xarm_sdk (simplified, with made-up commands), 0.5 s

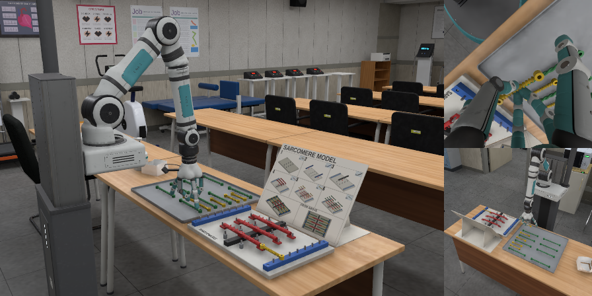R 395 35 793, 1 0 -100, 100 9 1, 6, tips 0 -11 145, 94 -30 143, 6 9 145, -6 9 145, -95 -31 143. Base. Camera -332 -1441 1404, 50 83 -24, 86 -51 -1
arm.set_servo_cartesian([395.4, 34.8, 792.6, 179.6, -0.2, 95.1])
arm.set_gripper_position(30)
arm.move_thumb(0.0, -10.7, 144.7)
arm.move_index(94.2, -30.4, 142.9)
arm.move_middle(5.6, 9.0, 145.4)
arm.move_ring(-6.1, 9.1, 145.0)
arm.move_little(-95.2, -30.7, 142.5)
base.move(0.0, 0.0, 0.0)

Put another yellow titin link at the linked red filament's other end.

arm.set_servo_cartesian([401.6, -76.9, 805.1, 179.9, -0.3, 96.0])
arm.set_gripper_position(91)
arm.move_thumb(0.0, 16.9, 122.0)
arm.move_index(90.2, -29.4, 144.9)
arm.move_middle(-9.4, -15.0, 123.4)
arm.move_ring(8.7, -12.9, 125.0)
arm.move_little(-89.2, -28.8, 144.7)
base.move(0.0, -0.1, 0.0)
